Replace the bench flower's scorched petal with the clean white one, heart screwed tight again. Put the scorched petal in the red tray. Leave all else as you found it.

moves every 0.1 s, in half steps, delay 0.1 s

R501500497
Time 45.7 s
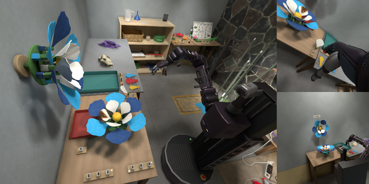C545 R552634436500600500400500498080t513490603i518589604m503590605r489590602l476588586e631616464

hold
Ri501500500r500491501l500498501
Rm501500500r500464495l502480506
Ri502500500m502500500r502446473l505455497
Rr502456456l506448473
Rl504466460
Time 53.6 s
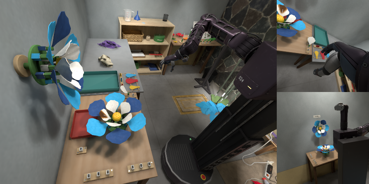C545 R559619427501600501407500538059t513504604i520575606m505575605r492534556l483533550e616551472

R511598488501512502500e453542475
R510584489499510503500e463538476
R508570490498508501500e473540480
R506542494500506500500e482522487
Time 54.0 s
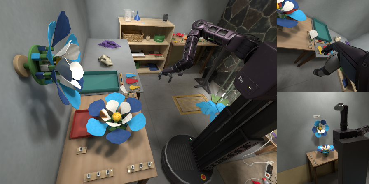C545 R561640425500600501411500546059t513504604i520575606m505575605r492534556l483533550e606560467

Re494512494
hold
hold
hold
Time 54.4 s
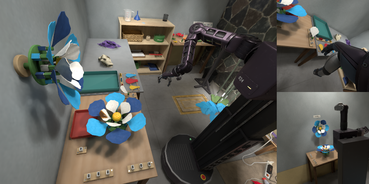C545 R562645425500600500413500548059t513504604i520575606m505575605r492534556l483533550e604563465

hold
hold
R501498497
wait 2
R501498497 B501499502
B503495509
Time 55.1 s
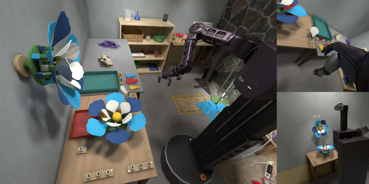C545 R562645425500600500412500548059t513504604i520575606m505575605r492534556l483533550e604563465

B507488520
B511482532
B515476541
B518471550
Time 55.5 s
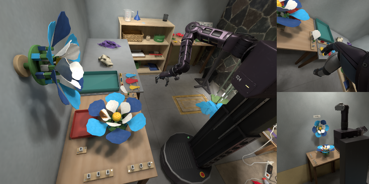C545 R555645422500600500409500542059t513504604i520575606m505575605r492534556l483533550e596563466

B522466559
B524463567
B527460573
B529457578
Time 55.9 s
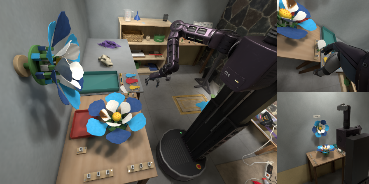C545 R533645414500600500403500523059t513504604i520575606m505575605r492534556l483533550e562563465

B530455581
B531455582
B531455582
B531455582
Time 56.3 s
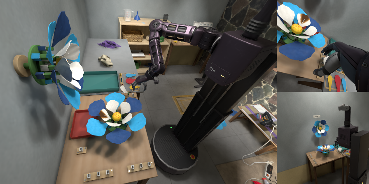C545 R513645401500600500400500502059t513504604i520575606m505575605r492534556l483533550e536563458

B529456579
B528458576
B526461570
B524464564
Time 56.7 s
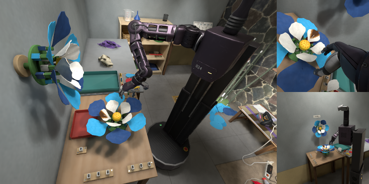C545 R495645383500600500402500480059t513504604i520575606m505575605r492534556l483533550e504563443

B520469555
B517474547
B513479538
B509484528
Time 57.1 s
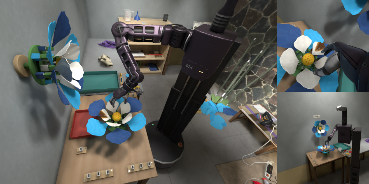C545 R485645367500600500406500465059t513504604i520575606m505575605r492534556l483533550e483563427

B506490517
hold
hold
hold
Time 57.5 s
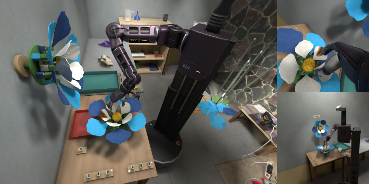C545 R482645363500600500408500461059t513504604i520575606m505575605r492534556l483533550e477563421

hold
hold
hold
hold
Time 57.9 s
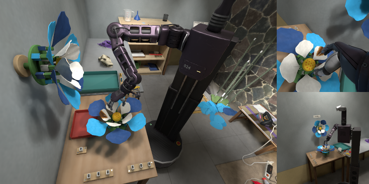C545 R483645363500600500408500461059t513504604i520575606m505575605r492534556l483533550e477563422

hold
R503518498500510500500
R501540497500520500500
R498562497500530500500
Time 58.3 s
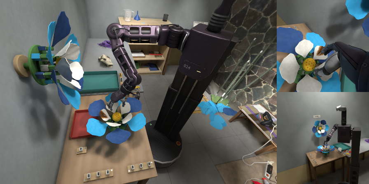C545 R483649363500600500406500467059t513504604i520575606m505575605r492534556l483533550e477566419

R497570495500536500500
R498572497500540500500e511550447
R501568497498538501500t500506500i500495500m500495500e514546451
R502554499498530501500i500491500
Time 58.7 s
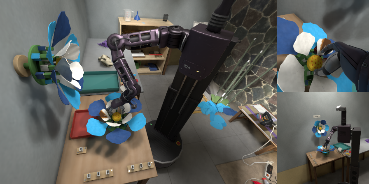C545 R482663363500600500400500492058t513504604i520575606m505575605r492534556l483533550e479575409

R502538499500522500500t500506500i500495500m500495500
R503518501t500505500i500501500m500495500
Rt501509500i500497500m500497500r500500499
Rt502523497i499489499m500490498r500500498l500500498
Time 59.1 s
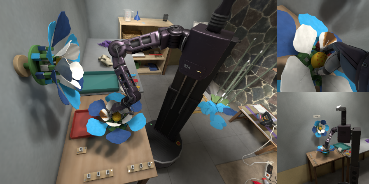C545 R482668362500600500400500502051t513508604i520572606m505571605r492534556l483533550e480579406

Rt503537490i498480497m500482495r500500497
Rt503540487i498479496m500480494l500500498
R502500499500492500500t504540487i498478496m500479495r500500498l500500498
R502498499500474500500i498478496r500500498
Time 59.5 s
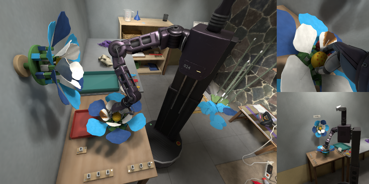C545 R482668363500600500400500501046t512511604i520570605m505570605r492534553l482533548e480579406

R502500499500446500500t503537488i498479496m500481495r500500498l501500498
R502500499500412500500t500531492i499484498m500485497r500500498e493496574
R503500498500390500500t496524495i500487499m501489498r500500498l500501498e497504606
R503498498498380501500t494519496i500490499m501491498r500500498l500500498
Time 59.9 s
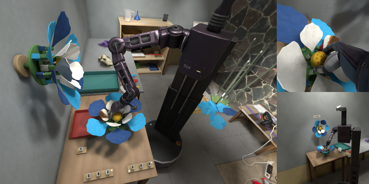C545 R482668363500600501408501460046t517511605i519571605m504569605r492533551l483533546e479578413

R502498499498378501500t494515498i500491500m502493499r500500498l500500498
R502500499498380501500t497514499i500492500r500501498l500501498
R502498499500380500500t500517498i499490499m501491498l500501499
R501498502500380500500t502526495i499487498m500487497
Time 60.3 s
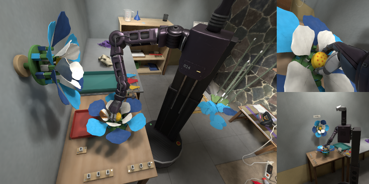C545 R482668362499600500477500403048t510510605i521570606m505570605r492534548l482534543e478573428

R500500500500380500500t504535490i498482497m500482495r500501499
R502498499499382498500t505540487i498479496m499480494l500501500e497500459
R503498498502382499500e502526458
R503498501503382501500t505537489i497481497m500482496r499501499
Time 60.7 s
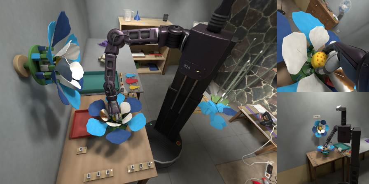C545 R481668362500600499547499412046t511511604i521569605m505570605r492535547l482535543e477570422

R503498501503382501500t504532491i498483497m501484496
R503498501502382499500t503525495i498487499m501487498r500501499
R503498501502382499500t502519497i499489499m500490498
R503498501502382499500t502515498i498492500m500492499
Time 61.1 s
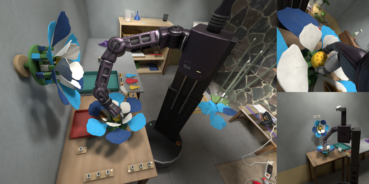C545 R481667362500600500596500473047t512511605i520570605m505570605r491536547l482535543e479576409

R504498502500382500500t502512499i499492500m501493499
R504498502500382500500t502514498i499490499m501491498
R503498501501382502500t503523496i499486499m501488498r500500501
R503498501501382502500t504536490i498481497m500482496
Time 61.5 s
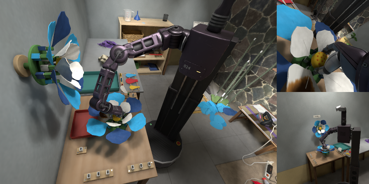C545 R481667362500600499586500552048t512509604i520570606m505570605r492536547l482535543e484579393

R503498501501382502500t505541487i498478496m500480495
R501498502501382502500t505541486m500479494
R501498502501384502500t505540487i498479496m501481495
R501498502500384500500t504536489i498481496m501483495r500500499e508462471
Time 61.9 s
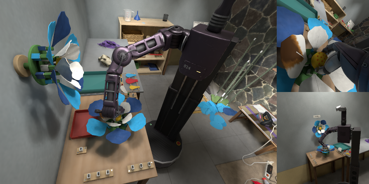C545 R482667362500600500521500598046t512510605i520569605m504569605r492536547l482536543e487576383

R501498502500382500500t504530493i499485498m501485497
R501498502500382500500t503523496i499489499m501489498e499468491
R501498502500382500500t503518497i499492499m501492498e488484515
R501498502500382500500t503514498i499494499m501494499e482492531
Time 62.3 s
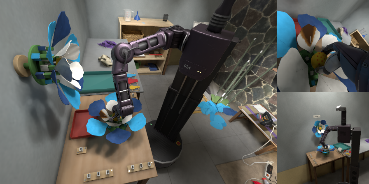C545 R482667362500600500443500582047t512509605i520569605m505569605r492536547l482535543e488569379

R501498502500382500500t502512499i499495500m501495500e475494547
R502498499498382501500t502518498i499492500m500494499e470500564
R502498499498400501500t500509500i499496500m500497500e470504572
R503498501498426501500t499500500i500500499m500500499e478506559
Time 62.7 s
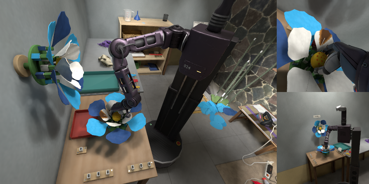C545 R482667363500600501401500516048t514509604i520570606m505569605r492536547l482535543e484568387

R504498500498458501500t499498500i500502500m500502500
R504498500500482500500t499496500i500504500m500504500
R503498498t499493499i500507500m500507500r500500501l500500501
Rt500495500i500505500m501507500r500498505l501497503
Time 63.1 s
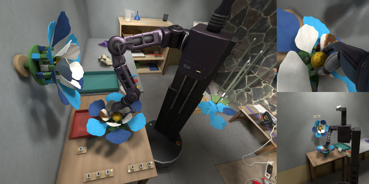C545 R482667362500600500401500489057t513504605i520574605m505573605r492536547l482535543e481568395

Rt500498500i500502500m501503500r500499504l500499503
R501500502500504500500i500499500r500498504l500498504e498506508
R503500501500524500500t500501500m500498500r500500504e500516507
R502500499498548501500t500501500l501499503
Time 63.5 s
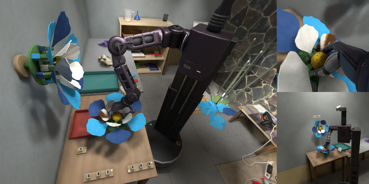C545 R482667363500600501400500492062t513502604i520576605m506577605r492534552l482533547e481569395

R502498499498580501500m500499500
R502500499500604500500r500500502e516524469
R503500498500616500500l500500501e521510451
R502500499500618500500e522494445
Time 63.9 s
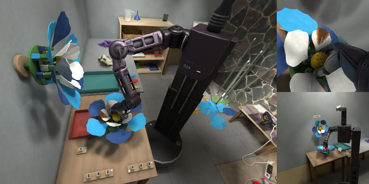C545 R482667362500600500417500556060t513502604i520576605m505576605r492534555l482533549e484574390

R502498499500618500500e520494454
R502496499500618500500e515506471
R503498501500618500500
R504500502500616500500e505518497
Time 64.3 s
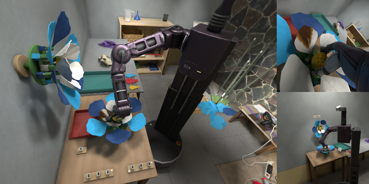C545 R481667362499600500474500597060t513503604i520576605m505576605r492534555l482533550e486574383

R504500502499618498500
R502498499499616498500
R501498502499616498500
R502498503500616500500
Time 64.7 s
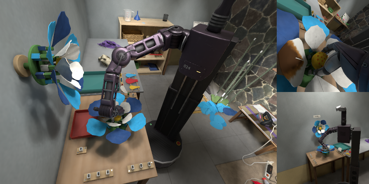C545 R481667362500600500561500579060t513503604i520576605m505576605r492534555l482533550e486579387

R502498503500618500500
R504500502500618500500
R503498501500618500500
R504498502498618501500
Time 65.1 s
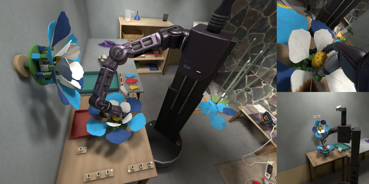C545 R481667362500600501598500520060t513503604i520576605m505576605r492534555l482533550e483581396

R504498502498616501500
R504498502498618501500
R506498501497618499500
R506498501498618501500e494472573
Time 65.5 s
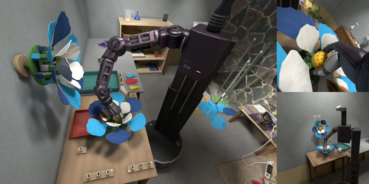C545 R481667363500600501582501442060t513503604i520576605m505576605r492534555l482533550e479578415

R506500501498616501500
R508498497497616499500
R507498496497618499500e494464494
R504496495497620499500e496482491
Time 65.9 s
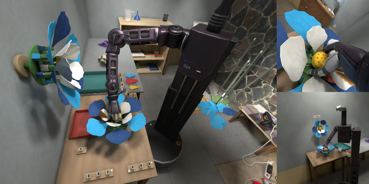C545 R482667362501600499505499400060t513503604i520576605m505576605r492534555l482533550e478569424

R499500503501620502500e504520509
R502500503501616502500e508546509
R502500506503618501500
R503500501501618502500
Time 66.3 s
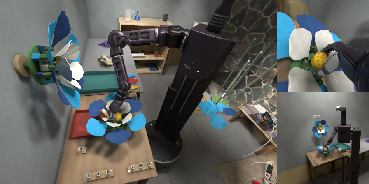C545 R482667363500600500438500422060t513503604i520576605m505576605r492534555l482533550e478573425

R502500496501616502500e509542440
R501500494501612502500t500505500i500495500m500495500
R501498494500590500500e509520437
R502500496498560501500t500505500i500495500m500495500e505494437
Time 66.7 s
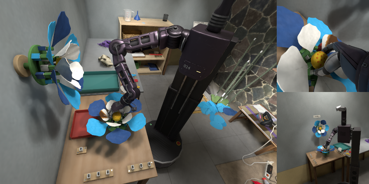C545 R482667363500600500401501488056t513505604i520573605m505573605r492534555l482533550e480582415

R501498497499530503500t500505500i499500500m499500500
Rt500505500i500501500m500501500
Rt500506500i500496500m500496499
Rt502522497i499488499m500488498r500500498l500500498
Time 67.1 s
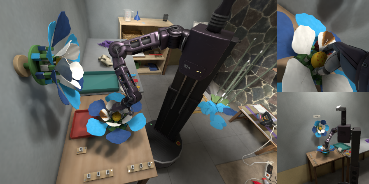C545 R482667363500600500400500507052t512508604i520573605m505573605r492534555l482533550e481581407

Rt503536491i499480498m500481496
R502498499500488500500t504540487i498479497m500481495r500500497l501500498e497490502
R502498499500466500500t504541486i498478496m500480494l501501498
R502498499500434500500r500500498
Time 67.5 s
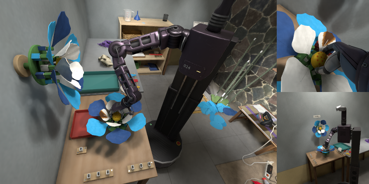C545 R482667363500600500400500502047t512510605i520570605m505569605r492534553l482533548e480580407

R502498499500406500500t504538488i498480496m500481495r500500498l500500498e491488575
R502498499500390500500t504532492i498483498m500484497r500500498l500500498e496494600
R503498501500384500500t504524495i499487499m500488498r499500498e500490600
R503498501500382500500t503518497i499490499m500491498r499500498l500500498
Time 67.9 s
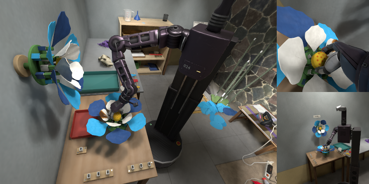C545 R482667363500600500425500434047t512510605i520570605m505570605r492534550l482533545e479577424

R502498499500380500500t502513498i499492499m500493499r500500498
R503498498499382498500t500510499i499493499m500495499r500501498l500501498
R504498500499382498500t500513499i499492500m500494499l500501499
R504498500500382500500t500521496i499489499m501490498
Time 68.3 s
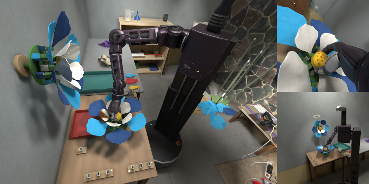C545 R481667363499600500487500401048t513509604i520571605m505570605r492534548l482534543e478573428

R504496500500380500500t502533492i499483498m500485496r500501500l500501500e494492442
R503496498502380499500t503540487i499478496m500480495r500501499e501516454
R504496500502382499500t504541486e506540458
R504498502502384499500t503539487e510544446
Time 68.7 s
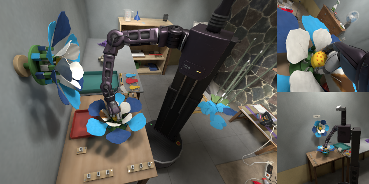C545 R481667362499600499564500423046t513510604i520570605m504569605r492535548l482535543e477571419

R504498502502384499500t502534490i498481497m501483496
R504498502503382501500t502527494i498484498m501486497r500501499
R504498502503382501500t502520497i498488499m501489498l500500499
R504498502501384502500t502515498i498491499m500492498
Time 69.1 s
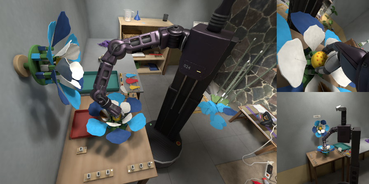C545 R481667362500600499600500494047t512510604i520570605m505570605r492536547l482535543e480578405

R504498502501384502500t502511499i499492500m501494499
R502498503501382502500t502510499i499494500m501495499e523492426
R501498502503382501500t502516498i499491499m501492499r500500501l500500501
R501498502501382502500t503527495i499486499m500488498
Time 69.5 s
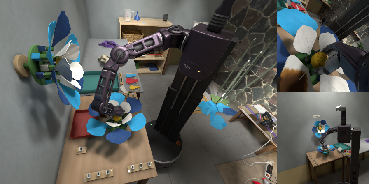C545 R482667362500600500574500568048t511509604i520570605m505570605r492536546l481535542e485579390

R501498502500382500500t505539488i499479496m500481495r500499501l501500501
R501498502500382500500t506542486i499478496m500480494
R501498502500382500500r499500500
R501498502500382500500t506538488i498480496m501481495
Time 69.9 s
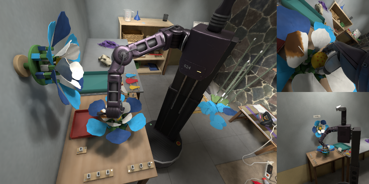C545 R482667362500600500501500600046t510510604i520569605m504569605r492536548l482535543e488574382

R501498502500384500500t506533491i498483497m501484496l500500499
R501498502500384500500t505525495i498487499m501488498r500500499e493472504
R501498502500382500500t505519497i498491499m501492498e482484528
R501498502499382498500t504515498i499494499m501495499e473496551
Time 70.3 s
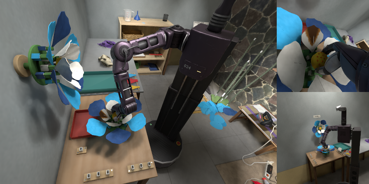C545 R482666362500600501428499569047t511509604i520569605m505569605r491536547l482535543e488568380

R503498501499382498500t503512499i499495499m501496499e467504571
R503498501497398499500t501507500i500498500m500498500
R503498498497426499500t499501500i500500501m500500501
R505498497499458498500t498499500i500502500m500502500
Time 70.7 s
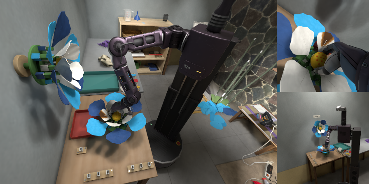C545 R481666363500600500400500502049t514507604i520570605m505568605r491536547l482535542e482568391

R506498498500482500500t498497500i500504500m500504500
Rt499492499i500509499m500509499r500500501l500500501
Rt500494500i500507500m500509500r500499503l500499502
Rt500498500i500502500m500504500r500497504l501498505
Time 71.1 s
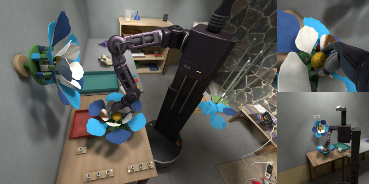C545 R482666362499600500401499489064t512501604i520577605m505577605r491535548l482535543e481568395

Rm500499500r500499505l500499503
Rt501503500
R503500501r500500503l500500501
Rr500499502l500500502
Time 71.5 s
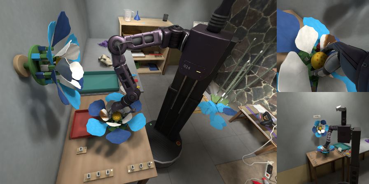C545 R482666362500600500401500489061t513502604i520576605m505576605r491534553l481534546e481568395

R503500501r500500502
Rr500500502
Rl501500501
hold
R503498501500504500500e498506511
R503498501500524500500l500500501e499516510
